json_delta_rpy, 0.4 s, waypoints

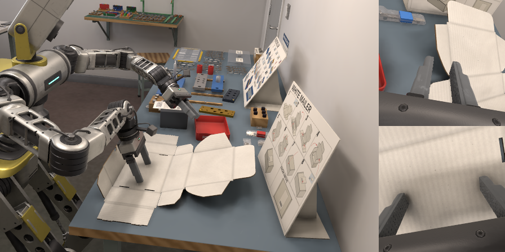R 421 -73 17, 36 0 -93, 0 -100 0, 100. L 552 145 130, 73 -48 -48, -38 -88 29, 24. Base. Camera 654 -1108 677, -8 90 -43, 99 12 7

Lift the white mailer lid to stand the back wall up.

{"right": {"position": {"x": 0.2, "y": -0.1, "z": -12.9}, "rotation": {"roll": 0.2, "pitch": 1.0, "yaw": -0.5}}, "left": {"position": {"x": 34.3, "y": -0.6, "z": -36.3}, "rotation": {"roll": 2.5, "pitch": 18.4, "yaw": 0.4}, "grip": 0.00}, "base": {"forward": -0.1, "left": 0.0, "turn_left": 0.0}}
